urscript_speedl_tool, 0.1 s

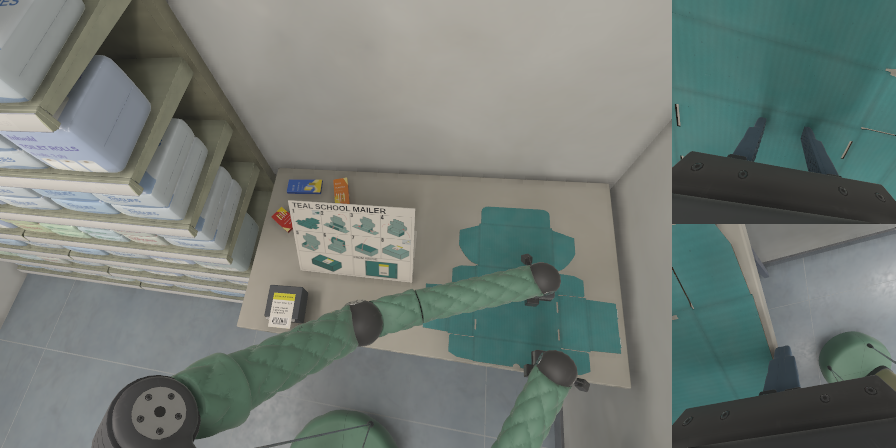R 330 1307 79, -1 100 -1, -17 -1 -99, 0. L 346 1308 308, 0 100 0, 99 0 -16, 50. Base. Camera 1325, -17 89 42, 98 19 0

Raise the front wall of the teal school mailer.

speedl(in_tool([0.003, -0.003, 0.004, 0.00, 0.00, 0.00]), a=5) # right
rq_move(255) # right
speedl(in_tool([0.003, 0.003, 0.005, 0.00, 0.00, 0.00]), a=5) # left
rq_move(140) # left
set_base([0.000, 0.000, 0.00])
